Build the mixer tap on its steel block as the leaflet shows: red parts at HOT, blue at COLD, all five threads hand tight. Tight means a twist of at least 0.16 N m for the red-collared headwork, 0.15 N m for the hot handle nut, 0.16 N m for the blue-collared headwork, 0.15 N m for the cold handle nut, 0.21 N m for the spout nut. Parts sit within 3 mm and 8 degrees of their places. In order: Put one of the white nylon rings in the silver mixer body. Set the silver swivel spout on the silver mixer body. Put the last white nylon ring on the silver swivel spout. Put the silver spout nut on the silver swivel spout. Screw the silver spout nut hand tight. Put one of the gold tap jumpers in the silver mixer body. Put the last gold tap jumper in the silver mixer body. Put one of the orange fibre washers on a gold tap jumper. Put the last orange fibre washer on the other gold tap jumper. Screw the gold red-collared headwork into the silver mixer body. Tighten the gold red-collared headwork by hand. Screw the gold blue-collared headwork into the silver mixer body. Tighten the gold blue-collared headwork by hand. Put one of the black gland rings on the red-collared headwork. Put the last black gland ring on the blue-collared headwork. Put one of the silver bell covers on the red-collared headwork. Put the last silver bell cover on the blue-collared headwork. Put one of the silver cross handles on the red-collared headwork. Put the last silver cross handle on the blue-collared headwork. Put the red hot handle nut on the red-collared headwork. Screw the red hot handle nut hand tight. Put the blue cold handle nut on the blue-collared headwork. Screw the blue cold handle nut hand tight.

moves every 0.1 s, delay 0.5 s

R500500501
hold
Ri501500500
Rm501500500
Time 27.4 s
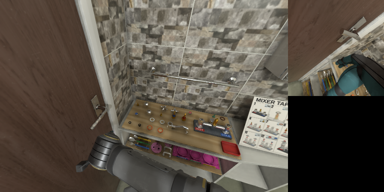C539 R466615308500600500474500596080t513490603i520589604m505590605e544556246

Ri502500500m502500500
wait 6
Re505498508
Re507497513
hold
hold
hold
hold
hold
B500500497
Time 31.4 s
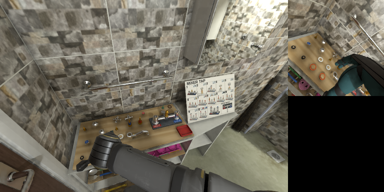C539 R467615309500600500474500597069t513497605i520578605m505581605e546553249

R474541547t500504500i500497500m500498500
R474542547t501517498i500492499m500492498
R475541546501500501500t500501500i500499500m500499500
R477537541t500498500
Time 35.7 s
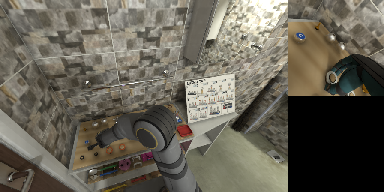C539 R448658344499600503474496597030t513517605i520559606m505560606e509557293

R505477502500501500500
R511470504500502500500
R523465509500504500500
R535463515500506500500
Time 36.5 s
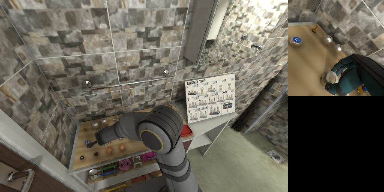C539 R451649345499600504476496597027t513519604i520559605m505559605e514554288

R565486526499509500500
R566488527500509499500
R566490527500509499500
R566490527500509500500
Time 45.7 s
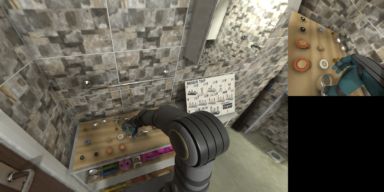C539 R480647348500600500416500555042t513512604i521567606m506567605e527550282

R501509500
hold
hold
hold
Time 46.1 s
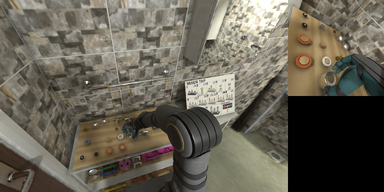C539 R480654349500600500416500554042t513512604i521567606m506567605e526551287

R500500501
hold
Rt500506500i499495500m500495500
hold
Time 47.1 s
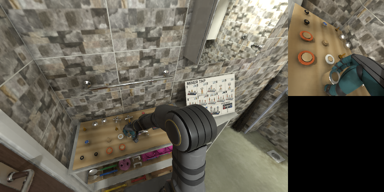C539 R480656349500600500415500553032t513517604i520562606m506562605e526552289

Rt503531488i498485495m499484494
Rt502525491i498488496m499488495
Rt502526491i498486496m500487495
hold
R500496500t502527490i498485495m500486495
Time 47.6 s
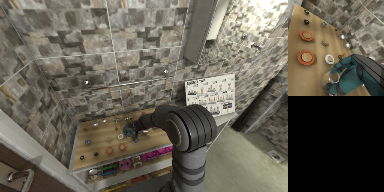C539 R480656349500600500415500553027t513519604i520558606m505560605e526552289

R500491500
R503484502500502500500t503528489i497485495
R508478505501506500500t503529489
R516475509501512499500t503530488i498484495m500485494
R523476512502517498500t504533486i498483495m500484493
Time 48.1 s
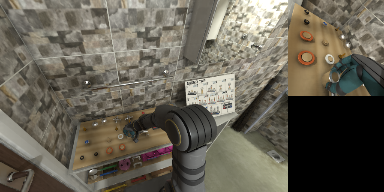C539 R480656349500600500416500554025t513520604i521558605m505559605e526552289

R529478516502521497500t504536484i498482494m500483492
R532480517502523497500i497482494
R533481518502524497500
R533482518502523497500t505535484
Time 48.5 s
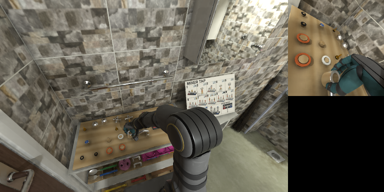C539 R482650350500600501419500558025t512520604i520558605m504558605e527550283

R534482519502523496500
R534483519502523496500
R535483519502524496500
R534483519502524496500
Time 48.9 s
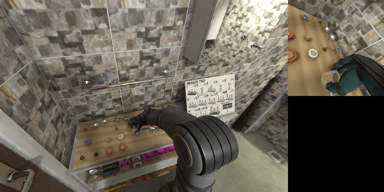C539 R493642356504600502438501579025t512520604i521557605m504558605e529549276

R535483519501524496500
R534483520501524495500
R535483520500524495500
R535483520500524495500
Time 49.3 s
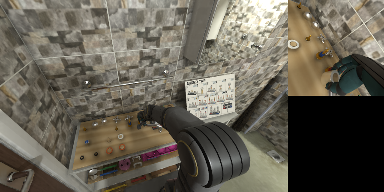C539 R503637361508600502457501590025t513520604i521558605m504558605e529548273

R535484520500524496500
R535484519500524496500
R535485519500524496500
R535486520499523496500
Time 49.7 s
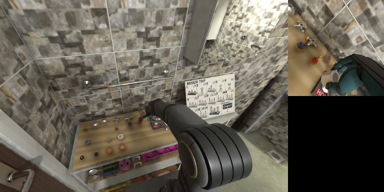C539 R515631368513599500487502599025t513520604i521558605m504558605e529548273

R535488520499522496500
R534490520499521496500
R529495516499517497500
R521502512
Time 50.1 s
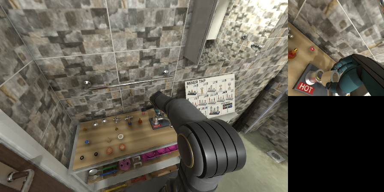C539 R525627373516599497510502599025t513520604i521558605m504558605e530549277

R513506507
hold
R503502502500501499500
hold
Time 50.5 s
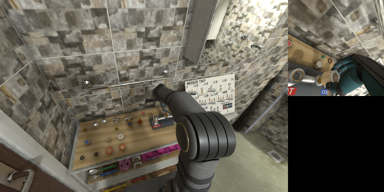C539 R537624379518598491536502593025t513520604i521558605m504558605e531550284

Ri496481494
R500499500
hold
hold
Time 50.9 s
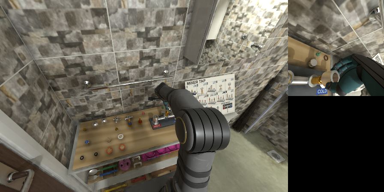C539 R540626381519598490538502593025t513520604i521558605m504558605e531551287

hold
hold
hold
R500500500499498501500
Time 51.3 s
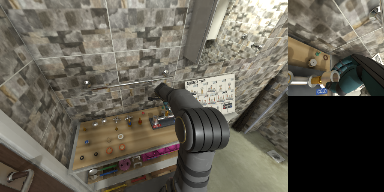C539 R540626381519598490538502592025t514520604i519558605m504558605e531551287

R500500500498496502500
R501501500498495502500
R501502500498496502500t502535484m501483493
R501504500
R500506500
R500507500
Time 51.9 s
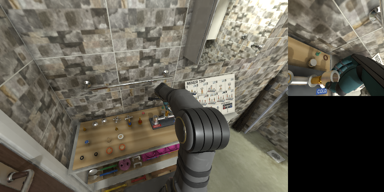C539 R540626381518598490537503593025t514520604i519558605m504558605e531551287

R500507500
R500507500
R500507501
R500507501
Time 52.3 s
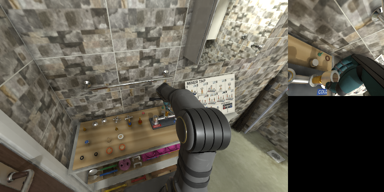C539 R540627380517598489533504594025t513520604i519558605m505559605e532551287

R500507500
R500507500
R500507500
R500507500
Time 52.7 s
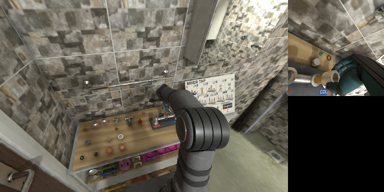C539 R540629380517598489533505594025t513521604i519558605m505559605e532551288

R500507500
R500507500
R500507500
R500506500
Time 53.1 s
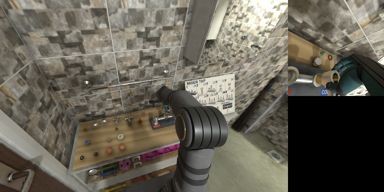C539 R540632381517598489533504594025t512521604i519558605m505559605e532552289

R500506500
R500507500
R500507500
R500507500
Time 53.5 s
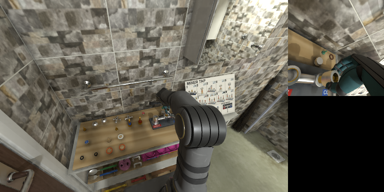C539 R540635381517598489533505594025t512521604i519558605m505559605e532552290

R500507500
R500506500
hold
hold
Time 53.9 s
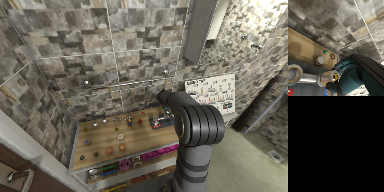C539 R540637381517598489533504594025t512521604i519558605m505559605e532552291

hold
hold
hold
R501500500500500500500t501519495i499490498m500491497
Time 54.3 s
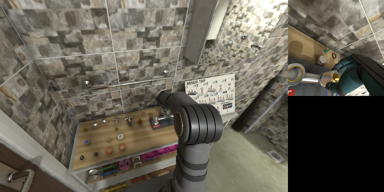C539 R540640381517598489533504594025t512521604i519558605m505559605e532553292

R501499500t500499500i500499500m500499500
Ri500501500m500501500
R500498500t500499500i499502500m500502500
R500497500t500499500i499502500m500502500
R500496500t500498500i500502500m500503500
R500493500t500492499i500508499m500508499
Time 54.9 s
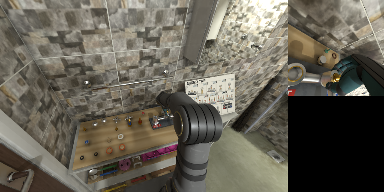C539 R540640381517598490533504594026t512520604i520558605m505559606e532553292

R500488500t500494500i501508500
R498478499i500505500m500503500
R493471497501499501500i501500500
R479471491501497502500
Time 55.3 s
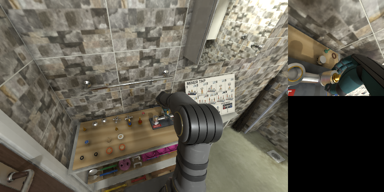C539 R540639380517598489533504594031t512517605i519561606m505562606e532552292

R463478484502496503500i500499500
R450488478502495503500
R443497475502495503500
R441504473502494504500
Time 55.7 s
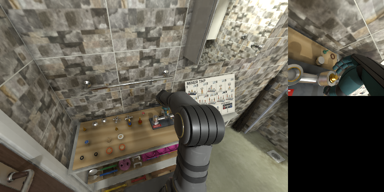C539 R540634380517598490533504594044t512511604i520569605m505568605e532551289

R440509473503494504500
R440511473503494504500
R440513473502494504500
R440513474502494505500
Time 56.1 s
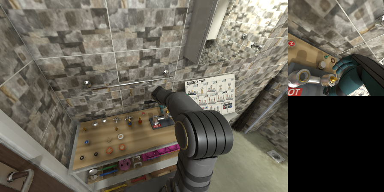C539 R527628375515599493529503596043t512511605i520567605m505567606e529549281

R440514474502494505500
R441516474502494505500
R442517474502495504500
R444520474502495504500
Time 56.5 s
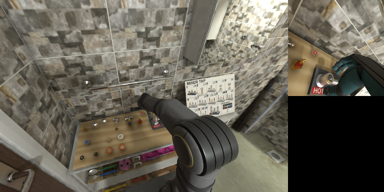C539 R507630367511599497522500597043t512511605i520567605m505567606e527549277

R447521476502495504500
R455524480502495504500
R464525484501496504500
R476524489501497503500e489508520
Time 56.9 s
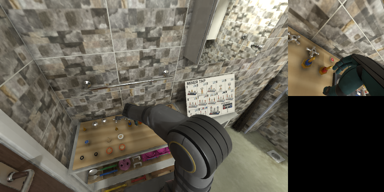C539 R487635358506600500516499599043t512511605i520567605m505567606e525549279

R486521494
R494515497
hold
hold
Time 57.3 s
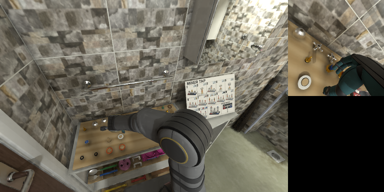C539 R470642351502600503511497599043t512511605i520567605m505567606e520551285

hold
hold
hold
hold
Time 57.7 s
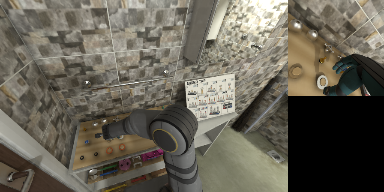C539 R465649348500600504509496600043t512511605i520567605m505567606e518553289

R501499501
hold
hold
R501500501
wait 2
R500505501
R500511500
R499517501
R500521500
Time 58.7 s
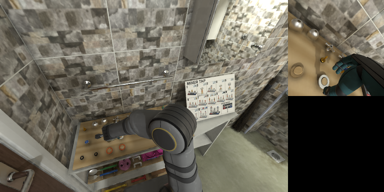C539 R465649348500600504509496600043t512511605i520567605m505567606e518553290

R500519501
R500515500
R500509500
hold
hold
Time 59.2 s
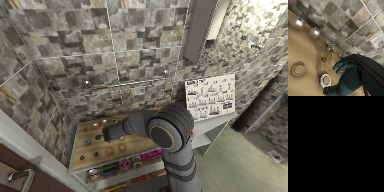C539 R465653349500600504509496600043t512511605i520567605m505567606e516555292

hold
hold
Rt500505500i500495500m500494500
hold
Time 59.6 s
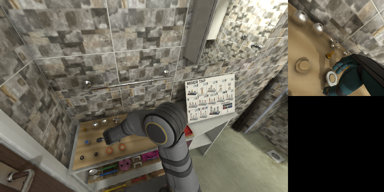C539 R465658348500600504509496600043t512511605i520567605m505567606e514556295

Rt500505500i500495500m500494500
Rt500505500i500495500m500494500
Rt500504500i500495500m500494500
Rt500504500i500495500m500499499
Rt500501500i500499500m500498499
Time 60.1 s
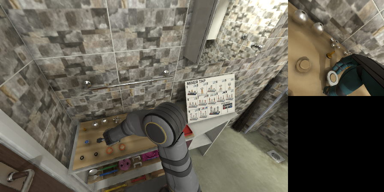C539 R465658348500600504508496600037t512514605i520564605m505563606e514556295

R501500500t501505499i500498499m500496498
Rt501509498i500496499m500493498
Rt501508498i500496499m500494498
R501496500t500507499m500495499
R501491500
